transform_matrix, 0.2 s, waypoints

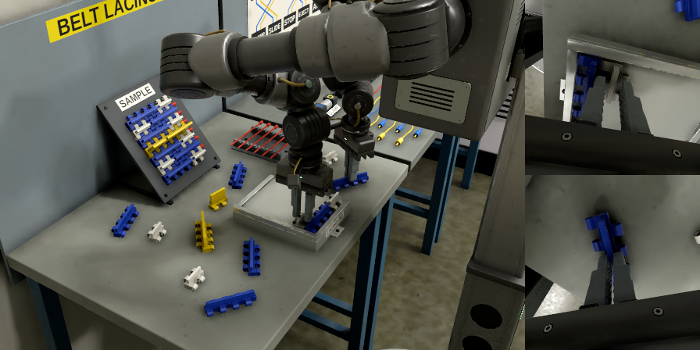R 281 -98 30, 0 0 -100, 83 -56 0, 5. L 287 141 60, 0 0 -100, 100 1 0, 18. Base. Camera -181 1057 815, 44 -71 -54, -85 -53 0
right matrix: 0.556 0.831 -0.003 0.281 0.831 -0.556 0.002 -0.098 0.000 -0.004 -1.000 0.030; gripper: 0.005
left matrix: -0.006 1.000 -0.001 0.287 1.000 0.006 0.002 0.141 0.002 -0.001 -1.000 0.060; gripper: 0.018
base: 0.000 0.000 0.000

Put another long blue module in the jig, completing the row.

right matrix: 0.531 0.847 -0.003 0.281 0.847 -0.531 0.002 -0.089 0.000 -0.004 -1.000 0.055; gripper: 0.000
left matrix: 0.021 1.000 -0.002 0.287 1.000 -0.021 0.002 0.149 0.002 -0.002 -1.000 0.081
